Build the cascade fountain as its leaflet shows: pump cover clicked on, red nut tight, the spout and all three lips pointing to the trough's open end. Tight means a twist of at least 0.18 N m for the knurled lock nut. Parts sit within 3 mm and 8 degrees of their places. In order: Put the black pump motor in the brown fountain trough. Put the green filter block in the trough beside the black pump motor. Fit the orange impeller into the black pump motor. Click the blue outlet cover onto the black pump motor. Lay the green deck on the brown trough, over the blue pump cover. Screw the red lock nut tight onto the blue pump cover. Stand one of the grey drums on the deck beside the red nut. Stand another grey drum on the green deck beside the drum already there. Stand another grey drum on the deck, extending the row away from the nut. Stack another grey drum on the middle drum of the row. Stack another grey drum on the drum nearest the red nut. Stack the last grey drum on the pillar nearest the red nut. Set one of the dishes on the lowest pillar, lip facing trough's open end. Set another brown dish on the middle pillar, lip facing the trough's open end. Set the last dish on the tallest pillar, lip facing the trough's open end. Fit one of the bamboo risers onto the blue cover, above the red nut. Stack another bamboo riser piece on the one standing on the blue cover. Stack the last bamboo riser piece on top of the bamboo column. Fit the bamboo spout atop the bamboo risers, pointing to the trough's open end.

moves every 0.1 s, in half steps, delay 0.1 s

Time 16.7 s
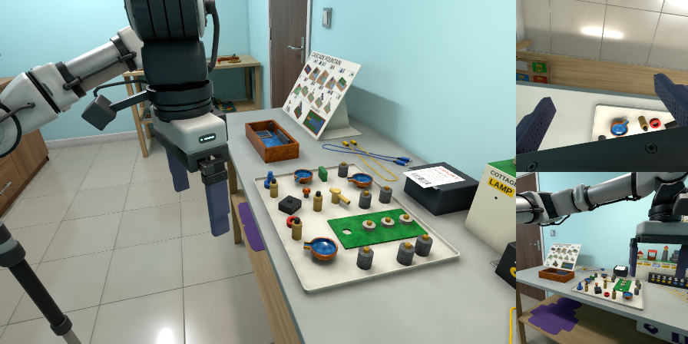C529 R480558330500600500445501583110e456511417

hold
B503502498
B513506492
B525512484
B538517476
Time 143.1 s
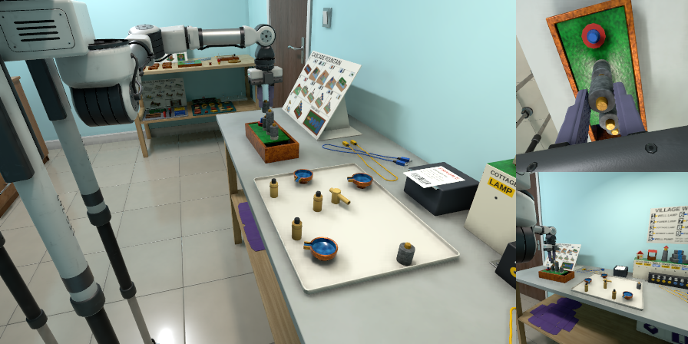C529 R508581516500600500596500527026e420522492

R500508500
R500512500
R500514500
R500514500
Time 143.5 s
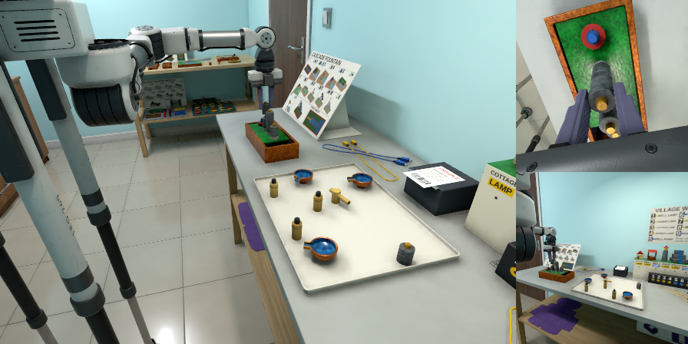C529 R508583516501600500596499527026e420523492

R500512500
R500512500
R500512500
R500512500
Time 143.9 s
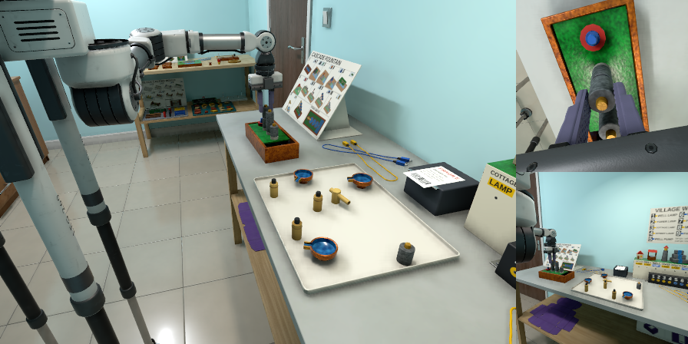C529 R508586516500600500596500527026e420525492

hold
hold
R500500500
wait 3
R500500500500500500510
R500500500500500500509
hold
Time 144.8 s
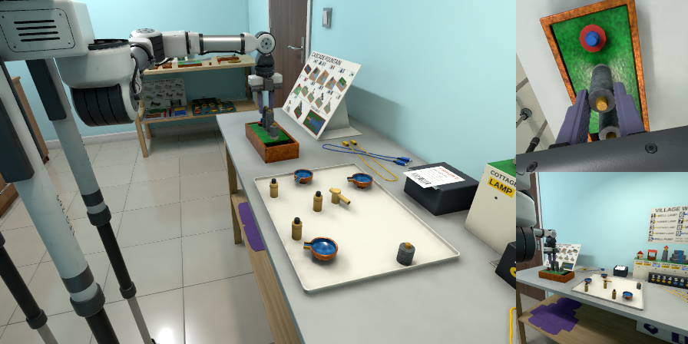C529 R508586516501600500596499527026e420525492

hold
hold
hold
R500486500
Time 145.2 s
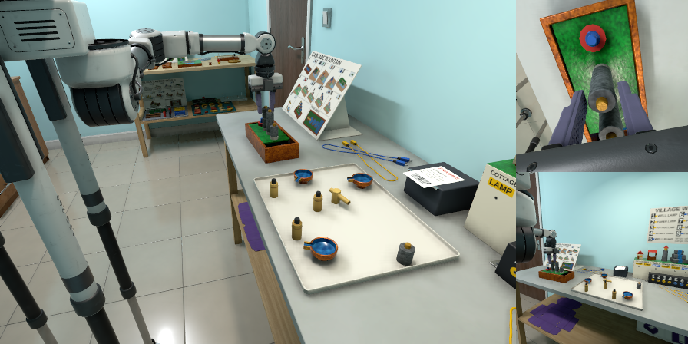C529 R508586516500600500596499527035e420525492

R500454500
R505430487500500500504
R519430453
R535452418
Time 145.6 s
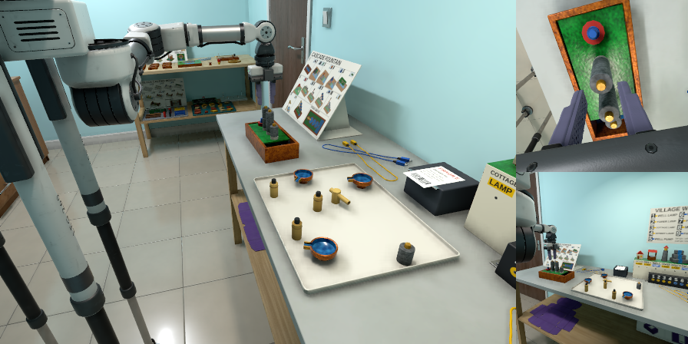C529 R510574512501600500596499527035e421519491

R546486395
R549510382
R551520377
R553522376
